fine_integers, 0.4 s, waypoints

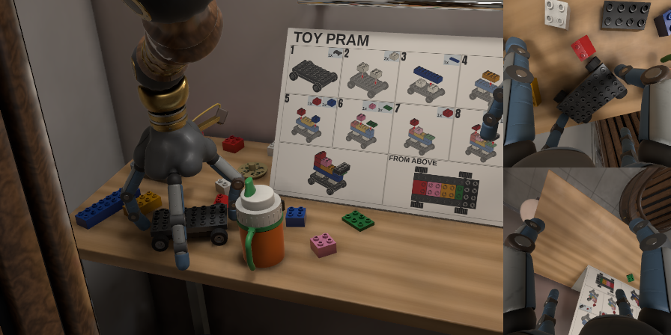R 603 -335 220, 0 0 -100, 0 100 0, 195, tips 0 -110 179, 109 0 179, 0 109 179, -109 0 179. L 428 220 35, 4 3 -100, 64 -77 0, 132, tips 0 79 179, 134 0 167, 0 -72 179, -126 0 172. Base. Camera -314 -594 716, 66 58 -48, 62 -78 -10
60293,-33549,21989,-3,-31394,-44,19540,0,-10960,17892,10938,2,17899,1,10940,17898,-10937,2,17899,42756,22012,3506,-29397,-10597,-755,13189,0,7939,17911,13446,3,16728,14,-7211,17913,-12564,1,17182,0,0,0

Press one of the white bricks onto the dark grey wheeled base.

60283,-33556,21999,-3,-31406,-29,19540,0,-10956,17894,10935,2,17900,1,10936,17900,-10935,2,17900,42775,21994,6105,-29397,-10591,-760,14397,0,8111,17913,14126,4,16143,13,-8213,17909,-14315,1,15971,-94,21,0
